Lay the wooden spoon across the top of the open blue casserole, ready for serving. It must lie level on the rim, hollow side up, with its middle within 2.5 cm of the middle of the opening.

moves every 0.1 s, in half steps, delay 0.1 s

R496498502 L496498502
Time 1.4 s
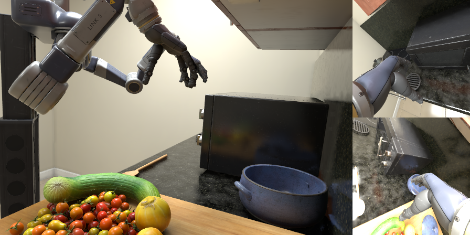C509 R495504413500600500594500534096t515488623i521606624m504606625r487607622l472604602e425512389 L521501551510598485401508486096t515512623i521394624m504394625r487393622l472396602e444510584

Rm500498500
Ri498500500m500481499r500489501l500498501
Ri496500500m500456485r500458494l502476507
Ri495500500m502446462r502437467l506446496
Rm502460457r503451448l507440468
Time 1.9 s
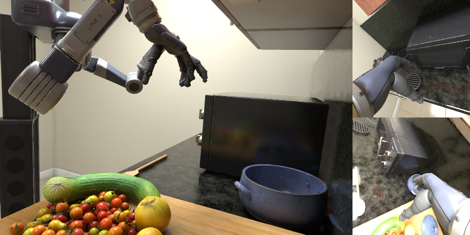C509 R495504413499600500594501534085t515488623i518605624m504571616r487575619l473588608e425512389 L521501551510598485401508486096t515512623i521394624m504394625r487393622l472396602e444510584

Ri498500500m502484470l505463455
Rl501490466
Rm500499494l500500486
Rt500501500i500499500m500500496r500501495l500501494
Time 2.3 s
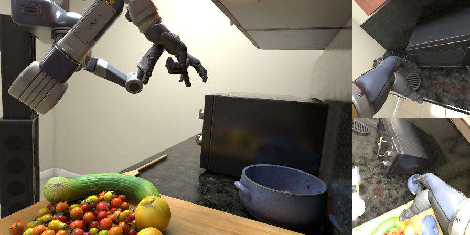C509 R495504413499600500594501534072t515488623i515605624m506544577r490539571l478538563e425512389 L521501551510598485401508486096t515512623i521394624m504394625r487393622l472396602e444510584

R497510510498504498500t500509501i500491501m500500497
R498528522498510496500t500514501i500488501
R503546538496518496500t500514499i500485495r500500499
R512560553494526494500t500512493i500486489
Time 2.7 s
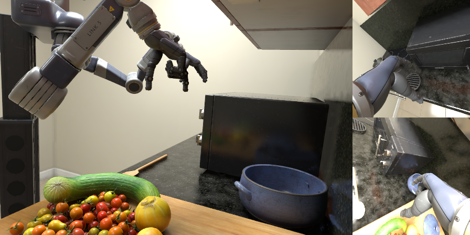C509 R496510417501600498596499527051t515501624i515591624m506544575r490540566l479539560e424517391 L521501551510598485401508486096t515512623i521394624m504394625r487393622l472396602e444510584

R519568564493528491500t500513485i500487483 L498500502
R521572570491530489500t501510485i501489488e508548531
R513574573489528489500t501511489i501490494e510546533
R503574576487526489500t501511495i501490499e512546535
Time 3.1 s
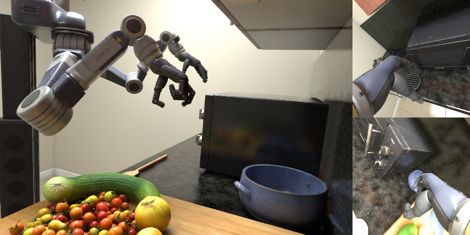C509 R500525429506599492600494508030t516515609i516576608m506544575r490540566l479539560e424526396 L521501552510598485401508486096t515512623i521394624m504394625r487393622l472396602e444510584

R489574573485524487500t501510498i501495500e507548541
R475574568485524487500i501495500e499550542
R460572559485524489500t499497500i500498499e491544541
R448570550485524491500t500501499i501493497m500500497r500500498l500501498e485534535
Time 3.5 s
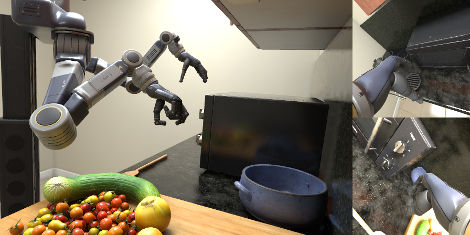C509 R496543446513597478598484488015t517525606i517567607m506544574r490540566l479539560e424539407 L521501552510598485401508486096t515512623i521394624m504394625r487393622l472396602e444510584

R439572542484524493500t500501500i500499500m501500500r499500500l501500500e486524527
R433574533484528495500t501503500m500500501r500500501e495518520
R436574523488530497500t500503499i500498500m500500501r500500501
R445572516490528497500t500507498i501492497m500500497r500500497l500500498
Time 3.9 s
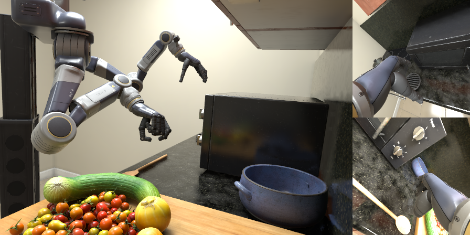C509 R484557453512594467594478473013t517527606i518566607m506543574r490540566l479539560e422542410 L521501552510598485401508486096t515512623i521394624m504394625r487393622l472396602e444510584

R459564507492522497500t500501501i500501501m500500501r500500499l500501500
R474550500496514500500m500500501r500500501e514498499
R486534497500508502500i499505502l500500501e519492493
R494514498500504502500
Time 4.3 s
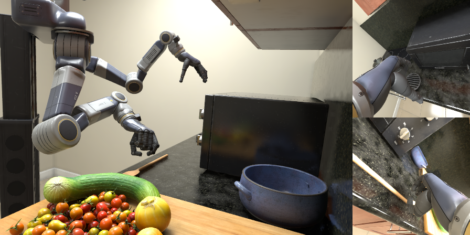C509 R477570454508592461588475460010t517529606i518565608m506543574r490540566l479540559e423543412 L521501552510598485401508486096t515512623i521394624m504394625r487393622l472396602e444510584

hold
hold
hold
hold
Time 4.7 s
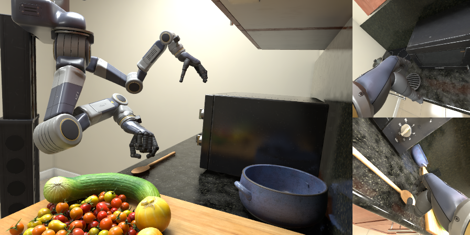C509 R477571453507592461588476459011t517528607i517566608m506543574r490540566l479539560e424543411 L521501552510598485401508486096t515512623i521394624m504394625r487393622l472396602e444510584

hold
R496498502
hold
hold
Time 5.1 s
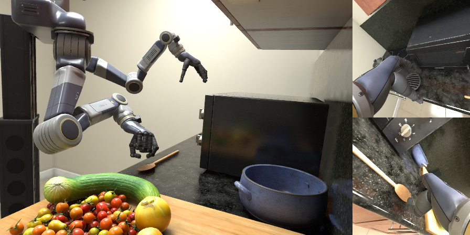C509 R476571454507592461588476459011t517528607i517566608m506543574r490540566l479539560e424543411 L521501552510598485401508486096t515512623i521394624m504394625r487393622l472396602e444510584

hold
R505484512504498496500
R514468527510496495500
R523468544519494491500
R530476554527492488500
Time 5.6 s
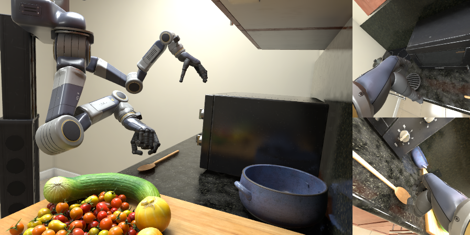C509 R479567458510594466588476460011t517528607i517566608m506543574r490540566l479539560e425546415 L521501552510598485401508486096t515512623i521394624m504394625r487393622l472396602e444510584

R534496557527494486500
R530518552525494488500
R523528540519494491500
R514528523513496493500
